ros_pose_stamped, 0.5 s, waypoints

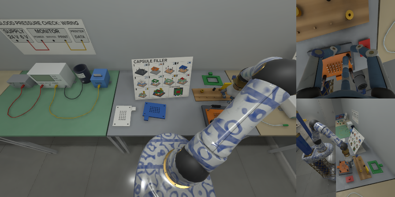R 459 -391 111, 12 -21 -97, -67 -74 8, 29, tips 0 -23 147, 20 11 147, -19 11 147. Base. Head 0 55. Camera 12 151 751, 57 0 -82, 0 -100 0
pose: {position: {x: 0.4587, y: -0.3906, z: 0.1108}, orientation: {x: 0.927, y: -0.354, z: 0.096, w: 0.078}}
gripper: {position: 0.0291}
thumb: {thumb_x: 0.0000, thumb_y: -0.0226, thumb_z: 0.1468}
index: {index_x: 0.0196, index_y: 0.0114, index_z: 0.1470}
middle: {middle_x: -0.0195, middle_y: 0.0112, middle_z: 0.1467}
base: {forward: 0.0000, left: 0.0000, turn_left: 0.000}
head: {pan: -0.002, tilt: 0.960}

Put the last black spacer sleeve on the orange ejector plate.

pose: {position: {x: 0.6195, y: -0.3810, z: 0.0604}, orientation: {x: 0.960, y: -0.178, z: 0.164, w: 0.143}}
gripper: {position: 0.0292}
thumb: {thumb_x: 0.0000, thumb_y: -0.0224, thumb_z: 0.1469}
index: {index_x: 0.0194, index_y: 0.0114, index_z: 0.1471}
middle: {middle_x: -0.0195, middle_y: 0.0113, middle_z: 0.1467}
base: {forward: -0.0001, left: -0.0001, turn_left: 0.000}
